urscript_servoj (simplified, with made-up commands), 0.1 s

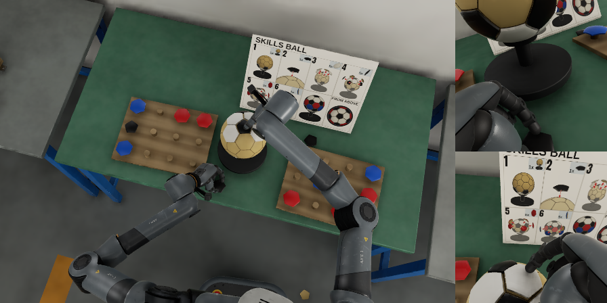R joints 76 23 -47 75 63 -94 98, 656 58 1044, -25 51 -82, 76 -42 -49, 41, tips 17 7 123, 27 85 125, 6 44 75, -13 40 66. L joints 12 60 -40 120 45 -45 49, 503 154 801, -13 -38 -92, -98 20 6, 13, tips 17 -25 124, 25 -64 125, 6 -44 68, -13 -42 61. Torso joints 629. Base. Camera 103 66 2334, 32 4 -95, 13 -99 0
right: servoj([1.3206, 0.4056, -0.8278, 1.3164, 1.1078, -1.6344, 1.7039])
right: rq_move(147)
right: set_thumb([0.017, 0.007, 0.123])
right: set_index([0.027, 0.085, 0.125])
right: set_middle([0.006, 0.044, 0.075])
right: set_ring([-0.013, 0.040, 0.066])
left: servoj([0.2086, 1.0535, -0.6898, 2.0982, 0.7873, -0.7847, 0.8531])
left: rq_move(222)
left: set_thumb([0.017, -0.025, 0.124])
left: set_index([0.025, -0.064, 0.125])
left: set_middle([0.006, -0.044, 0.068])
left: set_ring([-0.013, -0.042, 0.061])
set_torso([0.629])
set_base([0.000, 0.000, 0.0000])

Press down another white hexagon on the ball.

right: servoj([1.3152, 0.4065, -0.8407, 1.3438, 1.0878, -1.6331, 1.7142])
right: rq_move(148)
right: set_thumb([0.017, 0.008, 0.124])
right: set_index([0.028, 0.085, 0.125])
left: servoj([0.2086, 1.0532, -0.6899, 2.0984, 0.7861, -0.7851, 0.8538])
left: rq_move(255)
left: set_thumb([0.017, -0.028, 0.123])
left: set_index([0.025, -0.061, 0.124])
set_base([0.000, 0.000, -0.0004])
